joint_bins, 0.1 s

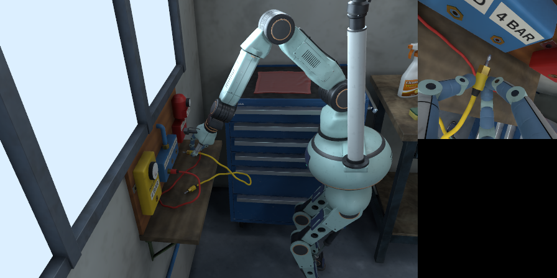R joints -26 30 114 93 -23 12, 526 170 923, 55 -12 -83, 3 -99 16, 8, tips 0 -27 145, 7 -1 149, -2 0 147. Torso joints 286. Camera 75 1335 1753, 27 -80 -53, -96 -27 -7

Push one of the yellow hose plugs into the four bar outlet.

128 128 128 128 128 128 62 128 128 128 128 128 128 128 128 128 128
